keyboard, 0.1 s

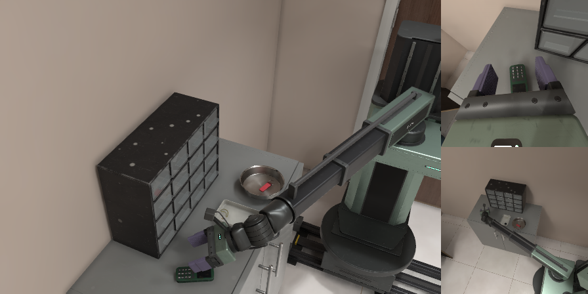R -58 941 722, -89 44 -7, -8 0 100, 71. Base. Camera 1035, 1 63 78, 100 -1 0

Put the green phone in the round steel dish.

> f10
